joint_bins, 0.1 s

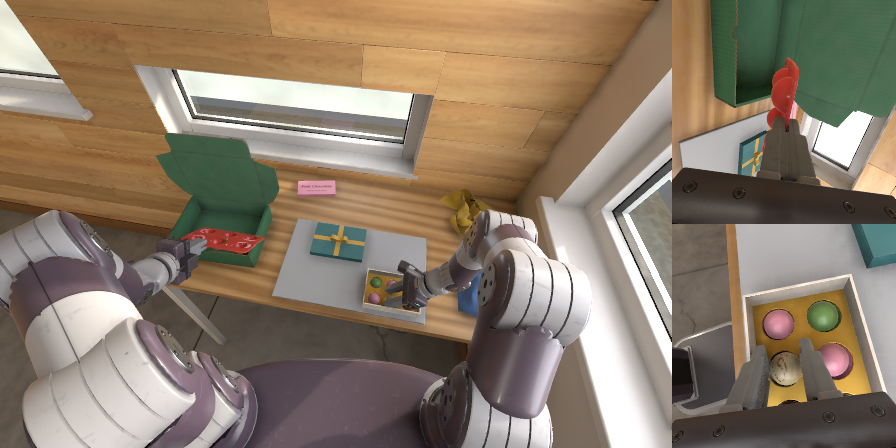R joints 16 47 61 64 -108 -40 -166, 400 -148 40, 9 60 -79, 99 -16 -1, 34. L joints 46 -3 77 87 -70 -46 -67, 434 357 252, 81 -14 -57, 56 -10 82, 2. Torso joints 780. Base. Camera 17 2 898, 61 2 -80, 3 -100 0

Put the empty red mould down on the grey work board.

128 122 129 133 127 128 129 125 123 122 133 132 136 128 123 0 128 128 128 128
